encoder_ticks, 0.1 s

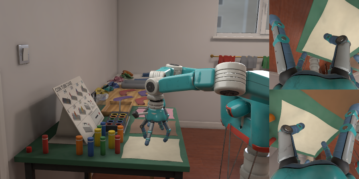R joints 99 30 -75 78 96 -90 -83, 508 -42 94, 0 0 -100, -87 49 0, 69, tips 0 -41 123, 94 0 110, 0 41 123, -94 0 110. L joints 108 45 -98 80 -67 77 22, 546 163 94, 0 0 -100, 88 -48 0, 69, tips 0 41 123, 93 0 111, 0 -41 123, -93 0 111. Torso joints 311. Base. Camera 715 1148 481, -8 -98 -19, -100 8 1
3169,2387,1196,2932,3145,1022,1108,69,0,-41,123,94,0,110,0,41,123,-94,0,110,3279,2565,928,2954,1283,2919,2298,69,0,41,123,93,0,111,0,-41,123,-93,0,111,311,0,0,2048

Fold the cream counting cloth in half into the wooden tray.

3158,2370,1191,2894,3130,1032,1030,70,0,-42,123,96,0,108,0,41,123,-96,0,108,3266,2532,922,2914,1283,2910,2336,69,0,42,123,96,0,109,0,-41,123,-96,0,109,311,0,0,2048
